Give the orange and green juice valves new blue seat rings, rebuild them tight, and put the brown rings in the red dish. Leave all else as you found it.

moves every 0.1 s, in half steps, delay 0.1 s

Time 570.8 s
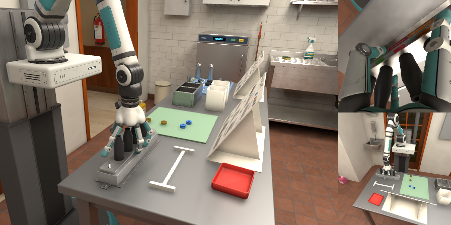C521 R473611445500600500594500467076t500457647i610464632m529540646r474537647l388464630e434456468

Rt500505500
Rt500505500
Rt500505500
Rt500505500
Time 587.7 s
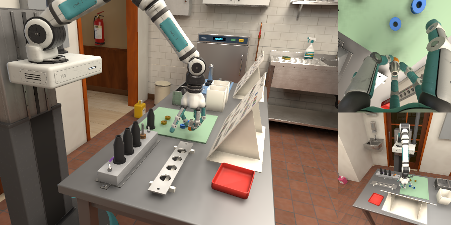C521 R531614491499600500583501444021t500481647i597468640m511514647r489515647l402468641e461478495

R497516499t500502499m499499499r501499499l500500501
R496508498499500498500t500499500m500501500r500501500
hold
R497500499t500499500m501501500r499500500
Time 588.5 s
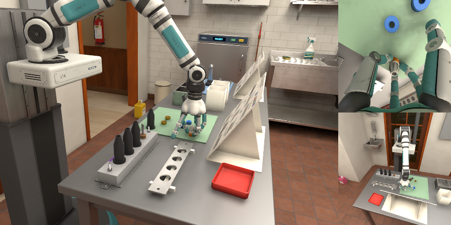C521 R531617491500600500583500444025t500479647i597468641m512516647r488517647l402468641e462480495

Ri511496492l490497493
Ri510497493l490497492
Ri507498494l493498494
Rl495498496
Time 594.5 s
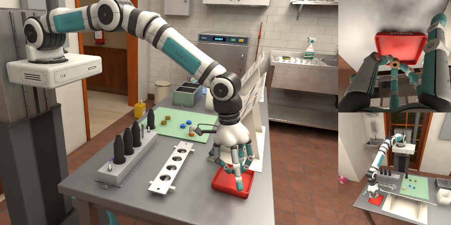C521 R555607409522597493596480520023t500481647i605466636m512517647r488515647l395466636e460504457

hold
R500510500
R502524499
R501536497
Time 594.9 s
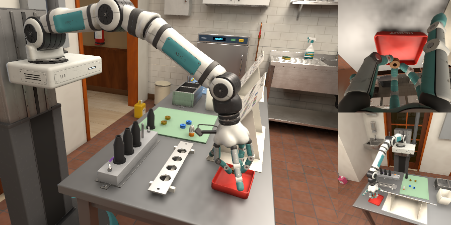C521 R556609409522597493596480520023t500481647i605466636m512517647r488515647l395466636e461506457

R501538497
R497534499
R498522501t500503499i502499498m500498500r502498499
R498510501t500501500i501500499m500499500r501499500l499500499
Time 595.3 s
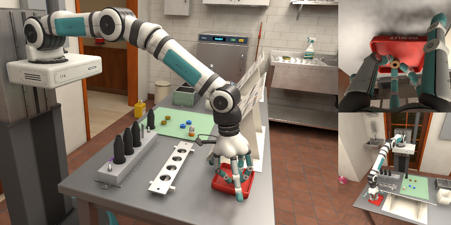C521 R556617408522597493596480520023t500481647i605466636m512517647r488515647l395466636e461511457

R498506501t500499500i501500500m500501500r499500500l499500500
Rr499500500
R497498499502500499500t500499500m501501500r499501500
Rt500498500i501500500m501501500l499500500
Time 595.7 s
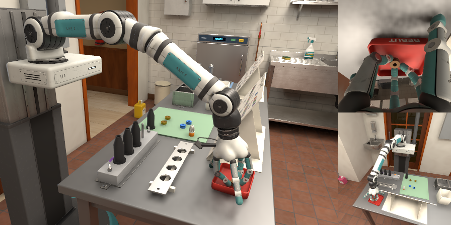C521 R556618408522597493596480520025t500481647i605466636m512517647r488516648l396467637e462513457

Rt500496500m502503500r498503500l502500501
Rt500493500i502499498m503504500r497504499l498499498
Rt500493500i504498496m502502500r498503499l495498496
Rt500494500i504498496l491497493
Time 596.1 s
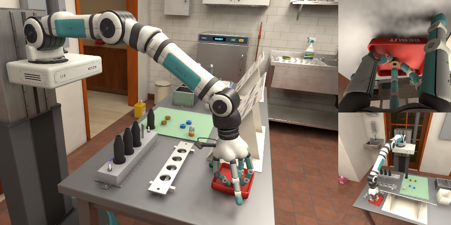C521 R556618408522597494596479519032t500476646i605466636m514520647r486519647l398467638e461513457

Ri507498494l494498495
Ri507498494l496499496
R498500501i507498494l496499496
Rt500499501
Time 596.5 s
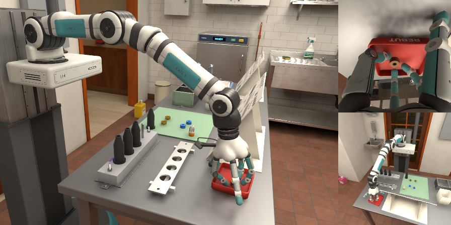C521 R556618408522597494596479519036t500473646i610464631m515520647r485520647l391465632e462513457

R497488502l497499497
R497472502t500500501i501500499
R493446504t500501500
R484424512m500501500r500501500
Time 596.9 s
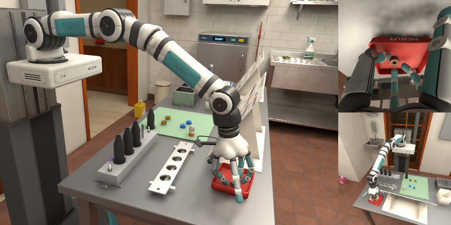C521 R556616408522597494596479519036t500473647i612463630m515520647r485520647l388464629e461511457

R467426531500504500500
R447450552502510503500
R435476566503514505500i502499498
R430492574505514504500
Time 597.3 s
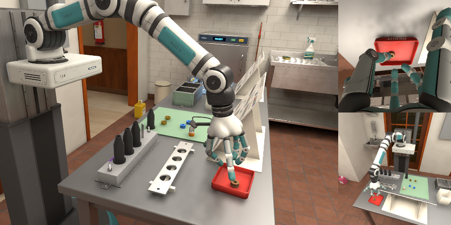C521 R550603415522597493597480516036t500473647i611464631m515521647r485521647l387464629e457491461

R431500580505514504500
R436500584503514505500i501500499
R440500587503514505500
R444502591505514504500
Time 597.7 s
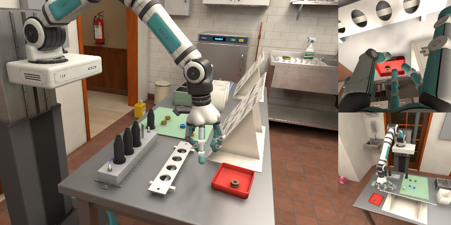C521 R535602432518598493598482505036t500473647i613463629m515521647r485521647l387464629e452475468

R451502594505514504500
R457502597505514504500
R464502600505514504500
R471502601503514505500i502499498
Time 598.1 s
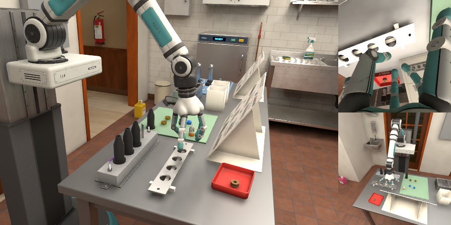C521 R524603455515599494599485492036t500473647i611464631m515521647r485521647l387464629e448465480

R478500601503514505500
R484500602505514504500
R492500605505514504500
R496502604505514504500
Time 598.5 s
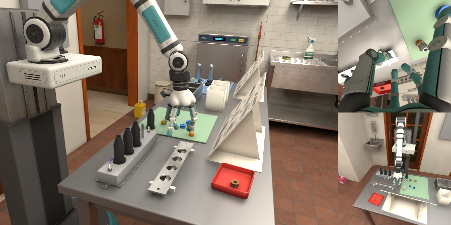C521 R520603475512599495598488483036t500473647i613463629m515521647r485521647l387464629e448462489

R504502605505514504500
R510502603505514504500
R511510593505512504500
R509526578504510502500
